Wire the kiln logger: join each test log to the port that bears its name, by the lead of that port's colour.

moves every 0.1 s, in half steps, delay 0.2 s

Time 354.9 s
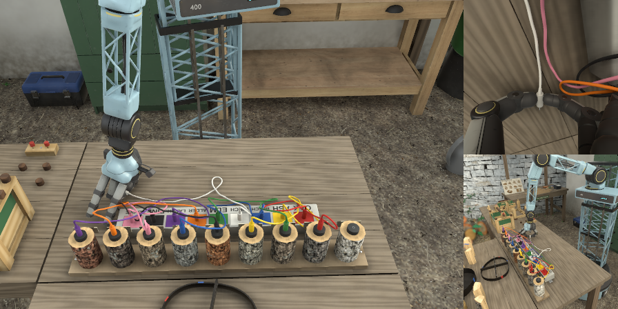C543 R415732461485599499458493409007t500482658i530625657m500513660r470624658e449552484

Rt500509496i500494505m500485492r500492506
R500502500i500493505r500494504
Rt500507497m500488494r500495503
Rt500504498i500499500m500492496r500498502
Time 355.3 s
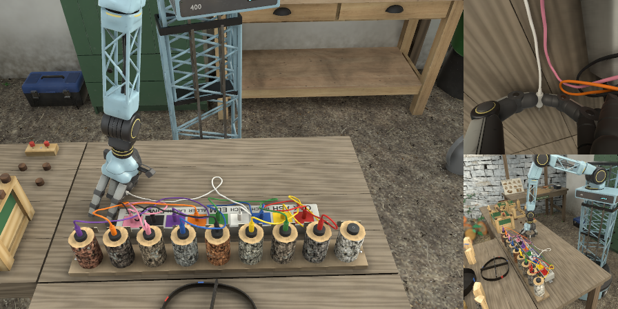C543 R415732461485599499458493409005t500483657i530617663m500511659r470616664e449552484

Rt500502499m500495498r500501499
Ri500502498r500504497
Rt500503499i500503498r500504497
Ri500503498r500504497
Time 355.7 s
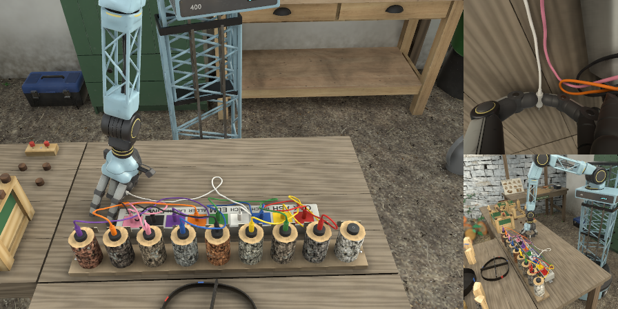C543 R415732461484599499458493409006t500483657i530613666m500512660r470612667e449552484

Rr500503498
Ri500501499
Ri500501499
hold
hold
R500500500
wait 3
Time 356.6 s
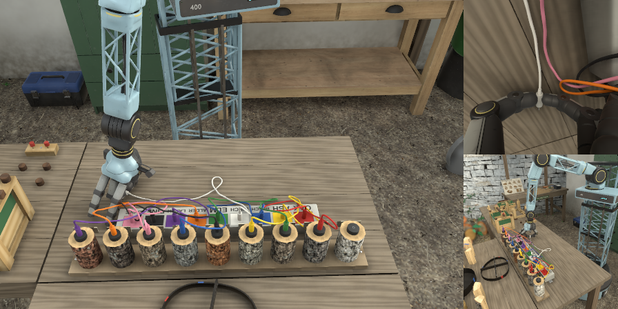C543 R415732461484599499458493409006t500482657i530617663m500512660r470617663e449552484

R500500500
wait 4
Rt500501499i500503498m500498498r500502498
Rt500499500i500506496m500503500r500506496
Rt500497500i500507495m500506500r500507494
Ri500505496m500507500
Ri500503497
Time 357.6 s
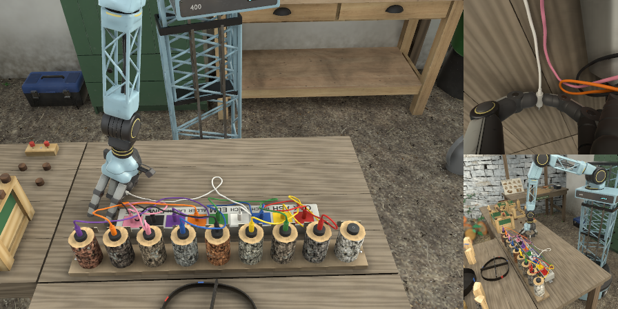C543 R415732461484599499458493409007t500482657i530620661m500513660r470619661e449552484

Rm500502500
hold
Ri500503497
Ri500504496
